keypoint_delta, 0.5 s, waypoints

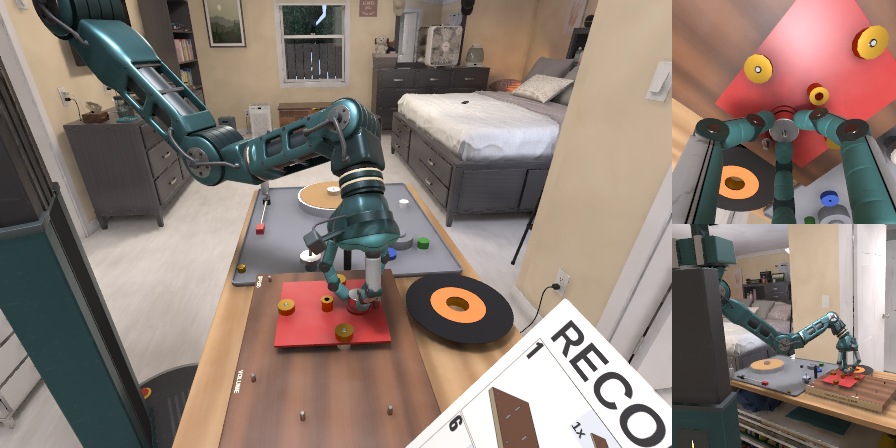R 31 339 415, -4 100 -5, -28 3 96, 23, tips 0 -19 152, 17 10 152, -18 11 152. Base. Camera 423, 0 47 88, 100 1 0

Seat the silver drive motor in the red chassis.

R500507500498501516507499488t500513494i485490491m515490491 B500500500
